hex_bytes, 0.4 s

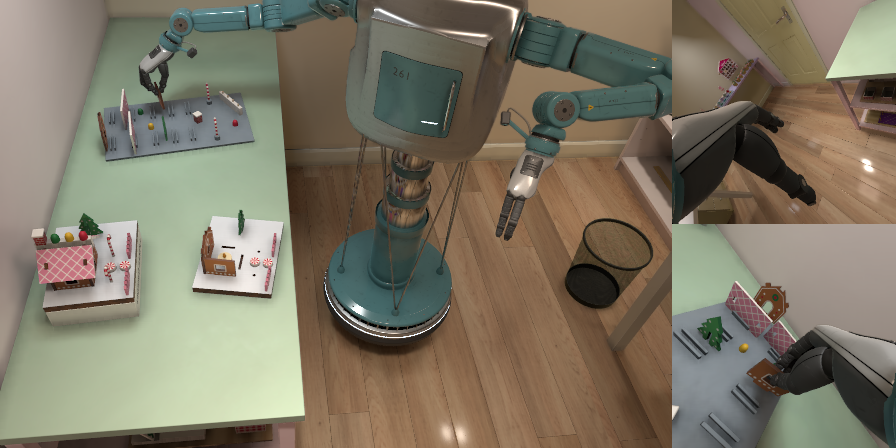R -480 1067 1518, 0 100 0, -92 0 -40, 1, tips 15 39 125, 22 54 126, 4 55 125. L 399 849 836, 0 100 0, 39 0 92, 96, tips 15 12 123, 21 -106 124, 4 -106 125. Base. Camera 1162, 4 73 68, 100 -6 0

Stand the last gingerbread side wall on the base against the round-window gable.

8017FF7BA800800800FF9800800800800800800800800800800800800800800800000800800800800800800800800800800800800
